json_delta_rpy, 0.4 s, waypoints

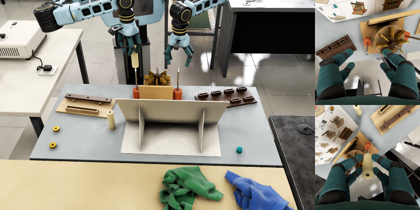R 361 -52 1117, 0 2 -100, -86 -52 -1, 18, tips 18 -17 131, 19 17 131, -19 19 132, -19 -19 131. L 404 153 1061, 0 0 -100, -42 -91 0, 63, tips 19 40 131, 19 -40 131, -19 -40 131, -19 40 131. Base. Camera 1461 -152 1754, -74 15 -65, 20 98 -1

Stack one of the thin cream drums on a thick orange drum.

{"right": {"position": {"x": 0.3, "y": -0.8, "z": -18.8}, "rotation": {"roll": -0.4, "pitch": -0.1, "yaw": 0.0}, "thumb": {"thumb_x": 0.0, "thumb_y": -0.1, "thumb_z": 0.0}, "index": {"index_x": 0.0, "index_y": 0.0, "index_z": 0.1}, "middle": {"middle_x": 0.0, "middle_y": -27.0, "middle_z": -12.0}, "ring": {"ring_x": 0.0, "ring_y": 27.0, "ring_z": -12.0}}, "left": {"position": {"x": -0.1, "y": 0.4, "z": 0.2}, "rotation": {"roll": 0.1, "pitch": 0.0, "yaw": 0.0}, "thumb": {"thumb_x": 0.0, "thumb_y": 0.2, "thumb_z": 0.0}, "middle": {"middle_x": 0.0, "middle_y": 0.1, "middle_z": 0.0}, "ring": {"ring_x": 0.0, "ring_y": -0.1, "ring_z": 0.0}}, "base": {"forward": 0.1, "left": -0.4, "turn_left": 0.0}}
